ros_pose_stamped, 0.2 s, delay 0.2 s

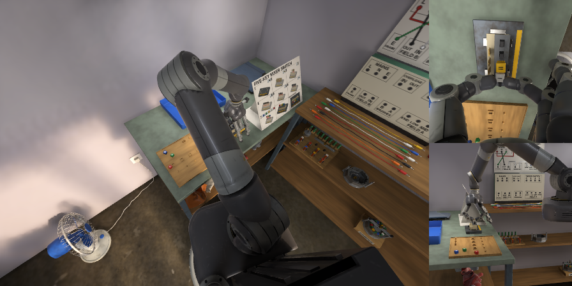R 594 -163 77, 2 -1 -100, -94 -35 -1, 10, tips 0 -19 158, 30 94 176, 0 14 159, -30 102 174. Camera 21 134 829, 54 -18 -82, -31 -95 0
pose: {position: {x: 0.5940, y: -0.1628, z: 0.0775}, orientation: {x: 0.822, y: -0.569, z: 0.012, w: 0.001}}
gripper: {position: 0.0103}
thumb: {thumb_x: 0.0000, thumb_y: -0.0191, thumb_z: 0.1581}
index: {index_x: 0.0303, index_y: 0.0940, index_z: 0.1759}
middle: {middle_x: 0.0000, middle_y: 0.0145, middle_z: 0.1593}
ring: {ring_x: -0.0303, ring_y: 0.1018, ring_z: 0.1741}

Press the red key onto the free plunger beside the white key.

pose: {position: {x: 0.5735, y: -0.0960, z: 0.0852}, orientation: {x: 0.831, y: -0.557, z: 0.009, w: 0.003}}
gripper: {position: 0.0231}
thumb: {thumb_x: 0.0000, thumb_y: -0.0252, thumb_z: 0.1582}
index: {index_x: 0.0303, index_y: 0.1147, index_z: 0.1644}
middle: {middle_x: 0.0000, middle_y: 0.0217, middle_z: 0.1604}
ring: {ring_x: -0.0303, ring_y: 0.1171, ring_z: 0.1633}
